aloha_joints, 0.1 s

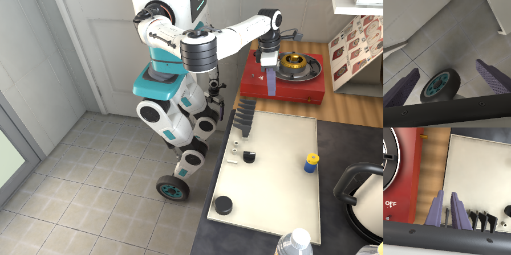R joints 102 45 -101 113 -92 81 -113, 457 -180 905, 16 0 -99, 2 -100 0, 17. L joints 6 19 -94 21 107 -6 49, 100 318 288, -2 -6 -100, 88 -47 1, 128. Torso joints 319. Base. Camera 463 -1016 1512, -27 67 -69, 95 30 -8
[0.108, 0.337, -1.643, 0.374, 1.863, -0.108, 0.857, 1.00, 1.774, 0.789, -1.761, 1.971, -1.606, 1.408, -1.976, 0.13, 0.319, 0.000, 0.000, 0.000]

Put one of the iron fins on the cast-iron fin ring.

[0.108, 0.337, -1.645, 0.374, 1.862, -0.108, 0.858, 1.00, 1.778, 0.982, -1.778, 2.122, -1.681, 1.397, -2.009, 0.13, 0.319, 0.000, 0.000, 0.000]
